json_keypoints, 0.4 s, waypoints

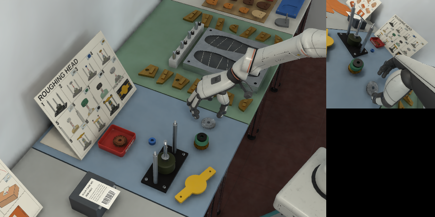R 584 46 65, 1 1 -100, 77 64 1, 66, tips 21 23 177, 33 110 178, 9 110 178, -14 57 94, -31 55 85. Base. Camera -92 1006 1350, 47 -49 -73, -72 -69 0
{"arm": {"points": [583.4, 45.1, 185.5, 551.4, 18.6, 65.0, 617.0, 73.5, 65.9], "thumb": [21.4, 22.9, 176.7], "index": [33.3, 109.8, 178.2], "middle": [9.1, 109.7, 178.3], "ring": [-14.3, 57.1, 93.8], "little": [-30.7, 55.4, 84.7]}, "base": [0.0, 0.0, 0.000]}

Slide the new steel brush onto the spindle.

{"arm": {"points": [579.6, 38.4, 161.4, 546.5, 11.6, 41.4, 612.8, 65.9, 41.5], "thumb": [21.5, 22.7, 176.7], "index": [33.3, 110.0, 178.2], "middle": [9.1, 109.2, 178.3], "ring": [-14.4, 57.1, 94.0], "little": [-30.1, 55.7, 84.1]}, "base": [-0.1, 0.0, 0.000]}
